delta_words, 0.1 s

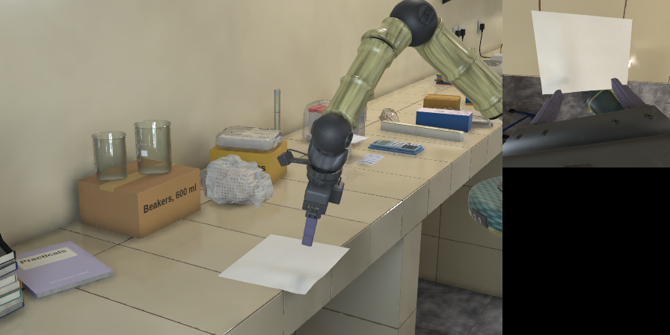R 122 532 1361, -13 95 28, 26 -24 94, 90. Camera 638, 0 28 96, 100 1 0

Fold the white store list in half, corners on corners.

R left 19 down 13 away 20 tipnear 8 cw 5 tipright 3
